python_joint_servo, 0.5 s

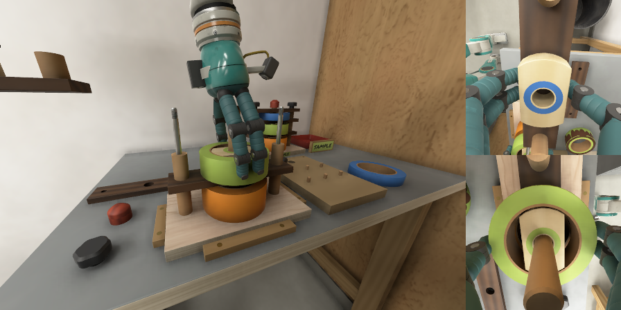R joints 113 61 -84 119 -81 88 86, 408 -141 932, -2 -13 -99, -100 8 1, 105, tips 0 -62 146, 12 60 147, -12 60 147. L joints 129 67 -90 107 -66 86 62, 454 146 1036, 0 1 -100, 100 -7 0, 42, tips 0 29 145, 12 -29 146, -12 -29 146. Torso joints 430. Base. Head -25 18. Camera 188 -39 1008, 86 -39 -32, -42 -91 0
right.servo_j([1.976, 1.063, -1.461, 2.078, -1.410, 1.539, 1.503])
right.gripper.move(0.105)
right.move_thumb(0.000, -0.062, 0.146)
right.move_index(0.012, 0.060, 0.147)
right.move_middle(-0.012, 0.060, 0.147)
left.servo_j([2.257, 1.163, -1.564, 1.874, -1.154, 1.509, 1.079])
left.gripper.move(0.042)
left.move_thumb(0.000, 0.029, 0.145)
left.move_index(0.012, -0.029, 0.146)
left.move_middle(-0.012, -0.029, 0.146)
torso.move(0.430)
base.move(0.000, 0.000, 0.000)
head.move(-0.428, 0.323)

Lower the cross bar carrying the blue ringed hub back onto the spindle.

right.servo_j([2.005, 1.126, -1.429, 2.091, -1.359, 1.578, 1.463])
right.gripper.move(0.124)
right.move_thumb(0.000, -0.072, 0.146)
right.move_index(0.012, 0.069, 0.147)
right.move_middle(-0.012, 0.070, 0.147)
left.servo_j([2.270, 1.065, -1.549, 1.851, -1.145, 1.499, 1.157])
left.gripper.move(0.027)
left.move_thumb(0.000, 0.001, 0.134)
left.move_index(0.012, -0.005, 0.138)
left.move_middle(-0.012, -0.004, 0.138)
